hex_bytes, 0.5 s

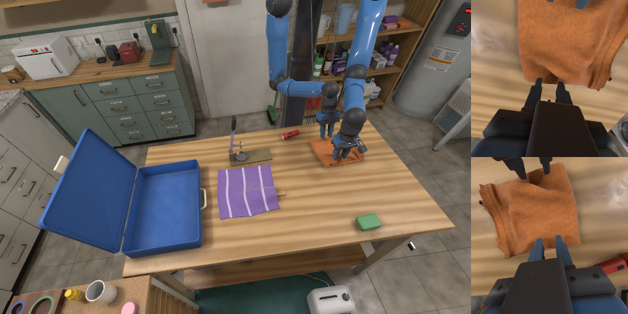R 384 774 779, 6 96 -29, -99 2 -14, 26. L 407 776 643, 2 100 1, 99 -2 14, 31. Base. Camera 837, -6 75 65, 100 8 0

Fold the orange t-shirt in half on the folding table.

7EC9FE8558926DD833A5D81A63885675D80381CA1E800800800
